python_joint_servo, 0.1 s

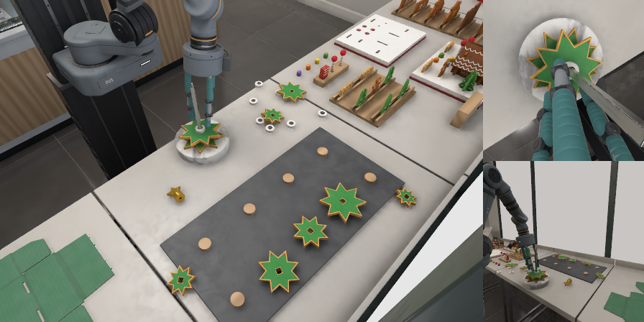R joints -37 23 11 131 -34 45 6, 462 91 95, 8 -23 -97, 25 -94 24, 45. Torso joints 711. Base. Camera 1048 -295 725, -48 42 -77, 69 72 -3
arm.servo_j([-0.651, 0.403, 0.191, 2.290, -0.602, 0.784, 0.097])
arm.gripper.move(0.045)
torso.move(0.711)
base.move(0.000, 0.000, 0.000)

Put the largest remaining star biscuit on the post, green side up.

arm.servo_j([-0.679, 0.361, 0.176, 2.194, -0.599, 0.896, 0.072])
arm.gripper.move(0.084)
